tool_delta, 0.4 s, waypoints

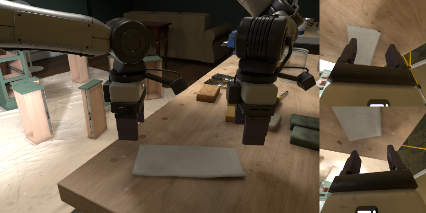R -62 253 462, 0 100 0, -9 0 -100, 65. L 173 253 441, 0 100 -1, -8 -1 -100, 71. Base. Camera 1240, -1 42 91, 100 2 0

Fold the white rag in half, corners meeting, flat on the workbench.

R484487483500500500529 L516487483500500500523 B500500500
